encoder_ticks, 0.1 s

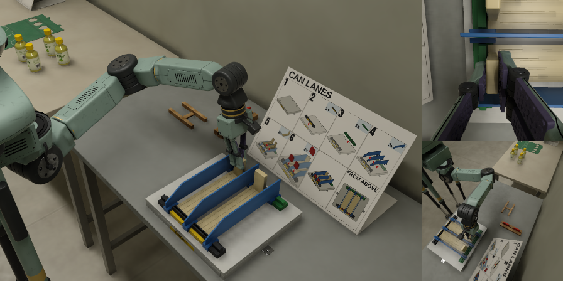R joints -16 102 74 92 75 93 10, 670 -317 110, 0 -21 -98, -100 0 0, 12. Torso joints 586. Base. Camera -15 -959 966, 51 57 -64, 75 -66 1
1861,3204,2887,3100,2903,3112,2162,12,586,0,0,2048

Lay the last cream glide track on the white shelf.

1859,3205,2886,3103,2902,3111,2161,27,586,0,0,2048
